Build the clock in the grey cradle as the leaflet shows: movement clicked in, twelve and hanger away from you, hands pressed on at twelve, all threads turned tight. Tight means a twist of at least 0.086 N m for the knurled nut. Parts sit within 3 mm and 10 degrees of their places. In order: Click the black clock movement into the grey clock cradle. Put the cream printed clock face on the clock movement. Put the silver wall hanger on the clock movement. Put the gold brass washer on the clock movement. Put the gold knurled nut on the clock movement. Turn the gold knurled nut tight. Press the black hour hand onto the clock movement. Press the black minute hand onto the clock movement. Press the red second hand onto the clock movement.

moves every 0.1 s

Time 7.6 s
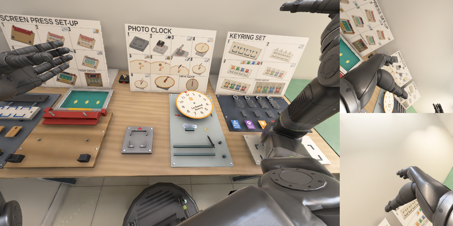C553 R584505345468500595586459529096t515488623i521606624m504606625r487607622l472604602e606589294 L438534314587483546542477412096t515512623i521394624m504394625r487393622l472396602e396606233 E478543

R499499499 L499499499
Lm500502500
Li498500500m500519499r500511501l500502501
R500498498 L500499498i496500500m500544485r500542494l502524507
Li495500500m502556462r502564467l506554496
Lm502542456r503552448l507562468
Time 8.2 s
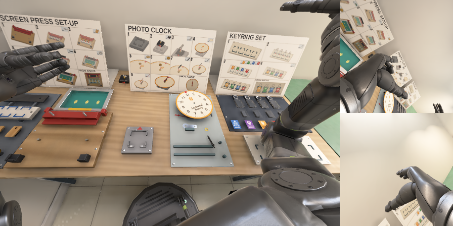C553 R584505345468500595586459529096t515488623i521606624m504606625r487607622l472604602e606589294 L438534314587483546542477412076t515512623i517395624m505447600r488449604l476436606e396606233 E478543

Li498500500m502519468r502525456l504538454
Ll502512462
Lm500501494r500500495l500500484
Lm500500495r500499495l501500495
hold
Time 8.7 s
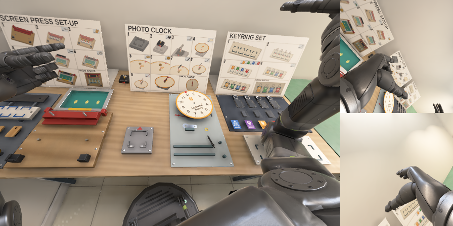C553 R584505345468500595586459529096t515488623i521606624m504606625r487607622l472604602e606589294 L438534314587483546542477412072t515512623i516395624m506457575r490460568l479461561e396606233 E478543

Ri501500500r500489501l500498501
Ri502500500m501500500r500458494l502476507 Ll500500499
Rm502500500r502436467l506446496
Rm502500500r503448447l507438468
Ri501500500r502475456l504462454
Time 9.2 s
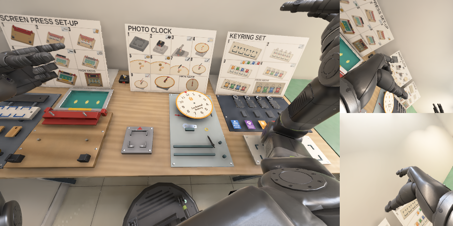C553 R584505345468500595586459529096t515488623i523606624m506606625r490540581l478542587e606589294 L438534314587483546542477412072t515512623i516395624m506457574r490460566l479461560e396606233 E478543

Rl502488462
Rl500500484
Ri500498501r500501495l501500494
Rt500506501i500491501m500494500 Lt500494501i500505501
Rt500511501i500486501m500488500 Lt500489501i500511501
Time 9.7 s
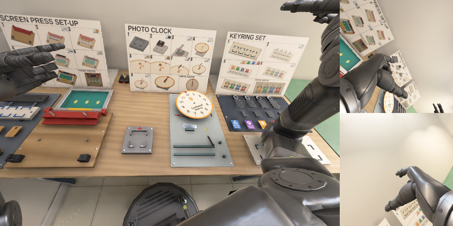C553 R584505345468500595586459529095t515491624i524599626m506603625r490540567l479539559e607589294 L438534314587483546542477412067t515509624i516398625m506457574r490460566l479461560e396606233 E478543

Rt500511501i500488500m500488500 Lt500489501i500511501
Rt500513500i500490499m500488500 Lt500487500i500512500
Rt500513500i500489500m500488500 Lt500487500i500513500
Rt500513500i500488500m500488500 Lt500487500i500513500
Rt500513500i500487500m500488500 Lt500487500i500513500
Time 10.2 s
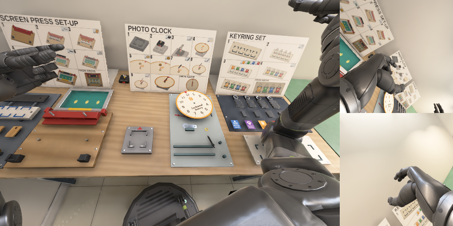C553 R584505345468500595586459529056t515511624i524580625m506583625r490540566l479539559e606589294 L438534314587483546542477412037t515489624i516418625m506457574r490460566l479461560e396606233 E478543

Rt500511500i500488500m500488500 Lt500488500i500512500
Rt500510500i500488500m500488500 Lt500490500i500512500
Rt500509500i500489500m500488500 Lt500491500i500511500
Rt500509500i500495500m500489500 Lt500491500i500510500
Rt500509500i500496500m500495500 Lt500491500i499504500
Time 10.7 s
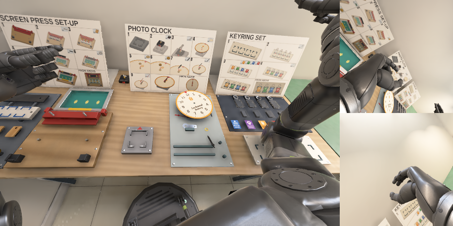C553 R584505345468500595586459529024t515526624i524565625m506565626r490540566l479539559e606589294 L438534314587483546542477412013t515474624i516435625m506457574r490460566l479461560e396606233 E478543

Rt500503500i500498500m500496500 Lt500497500i500504500
Rt500504500 Lt500496500
Rt500506498i500496499m500495498r500500499 Lt500496499i500506499r500500499
Rt500502500i500499500m500499500 Lt501487496i502514496m500500498r500500497l500499498
Lt500497499i500503499m500499500r500500499l501500500
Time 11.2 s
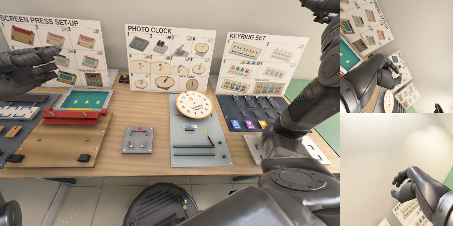C553 R584505345468500595586459529014t515532624i524561625m506561625r490540566l479539559e606589294 L438534314587483546542477412000t516464623i517446623m506457573r490460565l478461558e396606233 E478543

Lt499502501i499495501m500500501r500500501l500500501
Ri500501500 Lt499506502
hold
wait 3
R499498498 L499498498
R499498497
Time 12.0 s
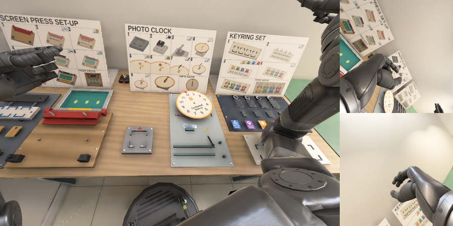C553 R584505345468500595586459529017t515530624i524563625m506562625r490540566l479539559e607589294 L438534314587483546542477412006t515468624i515438625m506457575r490460566l478461560e396606233 E478543

hold
R499498498
hold
hold
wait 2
L502500499501501502500
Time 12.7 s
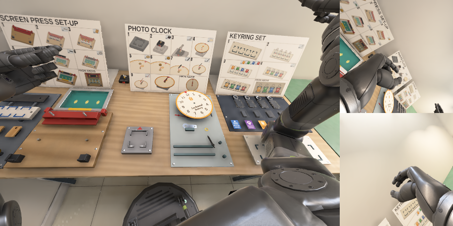C553 R583505344468500595586459529017t515530624i524563625m506562625r490540566l479539559e607589294 L438534314587483546542477412006t515468624i515438625m506457575r490460566l478461560e396606233 E478543

L504501500502502505500
L506502501502503509500
L508503502503504511500
L510504503504505514500
L512506503504505516500e491489503
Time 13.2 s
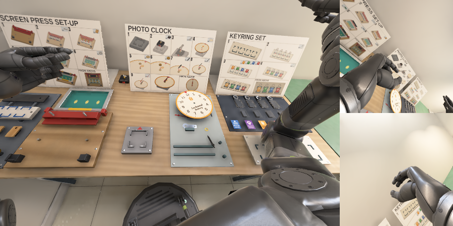C553 R583505344468500595586459529017t515530624i524563625m506562625r490540566l479539559e607589294 L442536315592497540539488409006t515468624i515438625m506457575r490460566l478461560e394603234 E478543

L513507503505506519500e488485503
L513509504506507521500e488484502
L513511504507509523500e488483503
L511513504508510525500e487481502
L509515505509510526500e487480502
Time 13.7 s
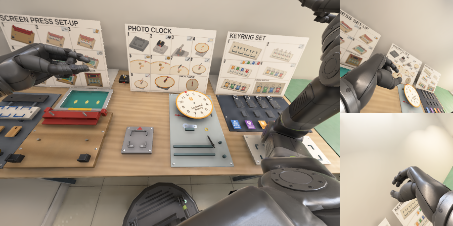C553 R583505344468500595586459529017t515530624i524563625m506562625r490540566l479539559e607589294 L448543317592528529526512404006t515468624i515438625m506457575r490460566l478461560e389596236 E478543

L507516505510510527500e487479501
L504519505510511528500e486478501
L500520505511512529500e486476499
L496521505512513529500e486475498
L492521505512513529500e486474497
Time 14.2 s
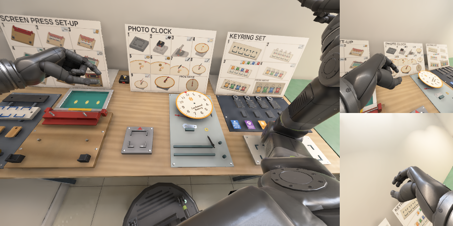C553 R583505344468500595586459529017t515530624i524563625m506562625r490540566l479539559e607589294 L449555320574564520496535406006t515468624i515438625m506457575r490460566l478461560e382585236 E478543

L487522506512513528500e486474496
L481521506513513528500e487474494
L477520506513513528500e488474492
L473519506513513528500e488474491
L469518506513513526500e489474490
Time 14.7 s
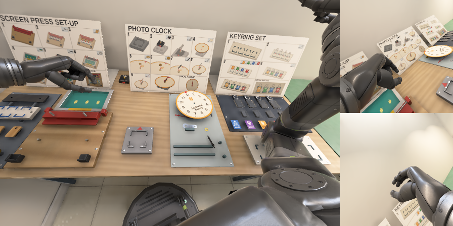C553 R583505344468500595586459529017t515530624i524563625m506562625r490540566l479539559e607589294 L437566324542587523458542420006t515468624i515438625m506457575r490460566l478461560e376572233 E478543

L465517505513513525500e490476489
L461515505513512525500e491476487
L459513504513511523500e492478487
L457510503512511522500e492478485
L456509502512510521500e493481486
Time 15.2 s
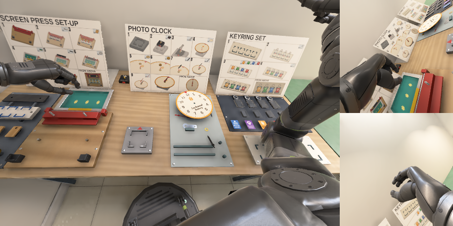C553 R583505344468500595586459529017t515530624i524563625m506562625r490540566l479539559e607589294 L417573327513592537428534439006t515468624i515438625m506457575r490460566l478461560e372561227 E478543

L456506501512509520500e494482485
L456505499511508519500e495484485
L456503498510508519500e496485485
L458503497509507517500e497487486
L460502496509506516500e497489486
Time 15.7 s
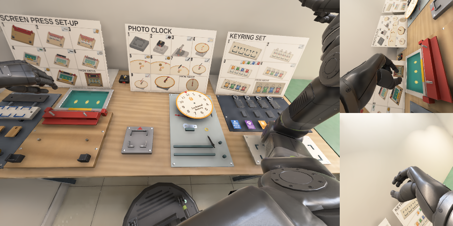C553 R583505344468500595586459529017t515530624i524563625m506562625r490540566l479539559e607589294 L395576328491585552413519455006t515468624i515438625m506457575r490460566l478461560e369553220 E478543

L462501495508506514500e498490487
L465500495508505513500e498492488
L468498495507504512500e498491489
L472500494506503511500e498494490
L476498495505503509500e499495492
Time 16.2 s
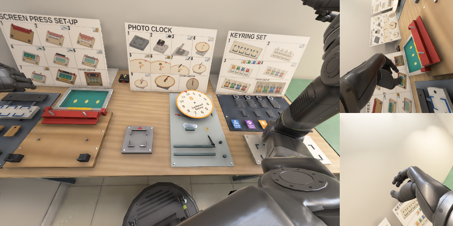C553 R584504344468500595586459529017t515530624i524563625m506562625r490540566l479539559e607588294 L379575326479575563407505463006t515468624i515438625m506457575r490460566l478461560e368548213 E478543

L481498495504502507500e500496492
L485498496503501505500e500497495
L489499497502501504500e500498496
L494499498
hold
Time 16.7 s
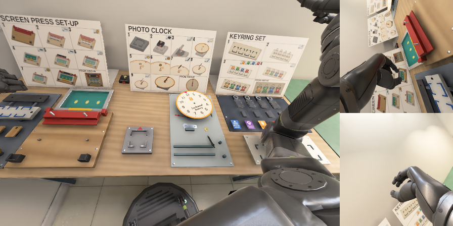C553 R583505344468500595586459529017t515530624i524563625m506562625r490540566l479539559e607589294 L373575325476571566406500465006t515468624i515438625m506457575r490460566l478461560e368548211 E478543

L500499499
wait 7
R499498500501500499500 L501498499
R497495502502500497500
R495493505502500494500e499499502
R492490508503500491500e498498504
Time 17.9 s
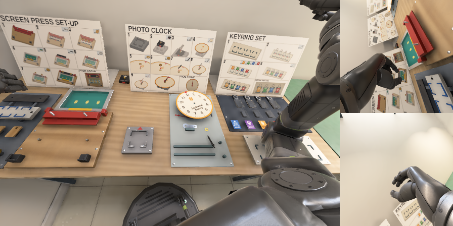C553 R582504346468500595585455529017t515530624i524563625m506562625r490540566l479539559e607589294 L373575325475571566406500465006t515468624i515438625m506457575r490460566l478461560e368548211 E478543

R488488510505500489500e497498505
R484486513507500486500e497498505
R481485515507501483500e497497506
R477484517508501480500e496496506
R472484518510501477500e496496506
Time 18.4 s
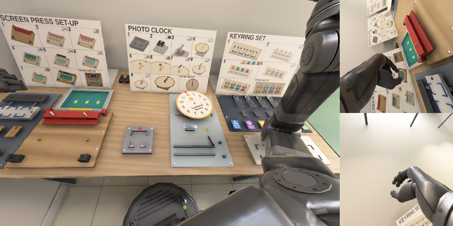C553 R574498353469499595570433522017t515530624i524563625m506562625r490540566l479539559e606587297 L373575325475571566406500465006t515468624i515438625m506457575r490460566l478461560e368548211 E478543

R466485519512502475500e496497507
R461488519513502472500e495496508
R455490519514503469500e495495508
R449494519516503466500e494495508
R443500517517503463500e494494508 L501499499
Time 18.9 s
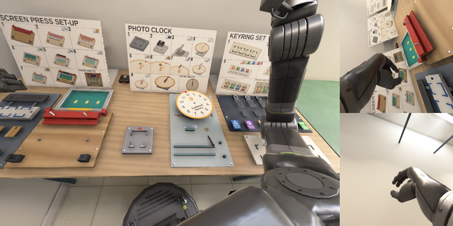C553 R554492363471493596530405503017t515530624i524563625m506562625r490540566l479539559e604584301 L373575325475571566406500465006t515468624i515438625m506457575r490460566l478461560e368548211 E478543

R437508516519503461500e495494508
R432516514521502458500e495493508
R428527512523501456500e495493508
R426537508525500455500e495492508
R425546502527498454500e495490508
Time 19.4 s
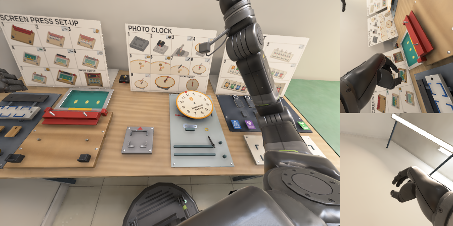C553 R521501370467482593462413469017t515530624i524563625m506562625r490540566l479539559e601580305 L373575325475571566406500465006t515468624i515438625m506457575r490460566l478461560e368548211 E478543

R427549493531496453500
R430547482536494453500
R436540471541492454500
R445535465544490457500e494468515
R455534465545488458500e495464514
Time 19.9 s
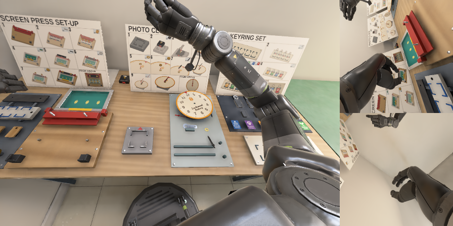C553 R488522360439465571426492433017t515530624i524563625m506562625r490540566l479539559e598571310 L373576325475571566406500465006t515468624i515438625m506457575r490460566l478461560e368548211 E478543

R467538469544487460500e495464512
R478542475541487462500e495465509
R488545480538486463500e495466507
R495545483534485464500e494467506
R502543484530485466500e493467505
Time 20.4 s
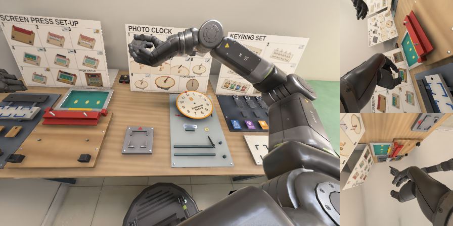C553 R476544347407480532465575445017t515530624i524563625m506562625r490540566l479539559e596555314 L373575325475571566406500465006t515468624i515438625m506457575r490460566l478461560e368548211 E478543

R508541487525486468500e495471503
R513537490522486469500e495472502
R518533494519487471500e495474501
R522528498517489473500e495475500
R524524500514491475500e496477499
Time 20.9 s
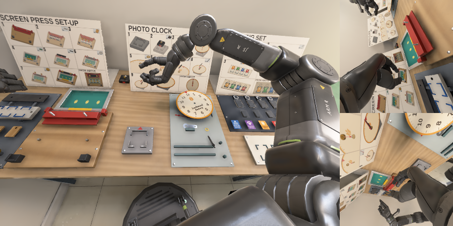C553 R482563342403521509518595475017t515530624i524563625m506562625r490540566l479539559e594541315 L373575325476571566406500465006t515468624i515438625m506457575r490460566l478461560e368548211 E478543

R524519502512492478500e497478498
R523515503510493481500e496480498
R521511503508495484500e498485498
R518507503506496487500e499489498
R514505502505497490500e498492500
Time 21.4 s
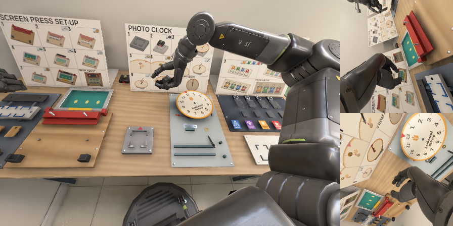C553 R493572344413548505548588494017t515530624i524563625m506562625r490540566l479539559e594533313 L373575325476571566406500465006t515468624i515438625m506457575r490460566l478461560e368548211 E478543

R509502502503498494500
R505501500
hold
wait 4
R501499500
R502499500
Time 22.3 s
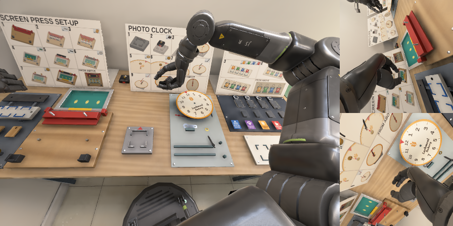C553 R495573344415553504553585497017t515530624i524563625m506562625r490540566l479539559e594532313 L373575325476571566406500465006t515468624i515438625m506457575r490460566l478461560e368548211 E478543

hold
hold
hold
B500500499
B497497490
B492492474
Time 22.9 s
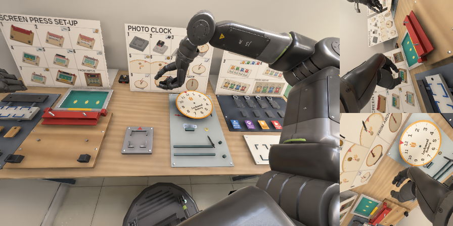C553 R496573344415553504553585497017t515530624i524563625m506562625r490540566l479539559e595532313 L373576325476571566406500465006t515468624i515438625m506457575r490460566l478461560e369548211 E478543

B487487456
B484483443
B481480436
B480480434
B481481436
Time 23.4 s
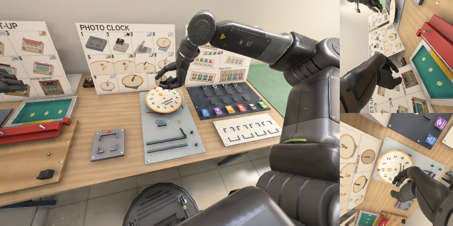C553 R496573344415553504552585497017t515530624i524563625m506562625r490540566l479539559e594532313 L373575325475571566406500465006t515468624i515438625m506457575r490460566l478461560e368548210 E478543

B483484443
B487487455
B492491471
B497496489
R497500500500500499500
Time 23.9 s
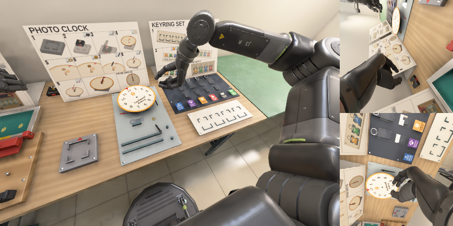C553 R495573345415552504552585497017t515530624i524563625m506562625r490540566l479539559e593532313 L373575325475571566406500465006t515468624i515438625m506457575r490460566l478461560e367548211 E478543

R498499499
hold
hold
hold
hold
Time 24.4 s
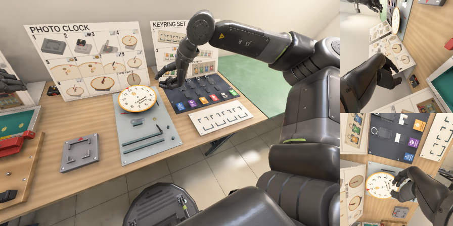C553 R495573344415553505553585497017t515530624i524563625m506562625r490540566l479539559e594532313 L373575325475571566406500465006t515468624i515438625m506457575r490460566l478461560e368548211 E478543

hold
hold
E510497
E535488
E568477
E595468
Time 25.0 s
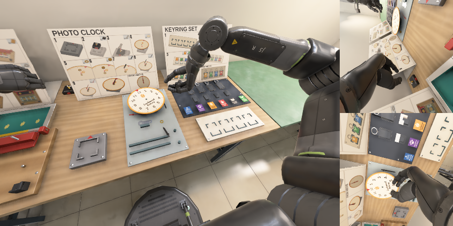C552 R509573344416553514552585491017t515530624i524563625m506562625r490540566l479539559e603533301 L385576338483571568403500476006t515468624i515438625m506457575r490460566l478461560e367548226 E484541

E604464
E592468
E563478
hold
hold
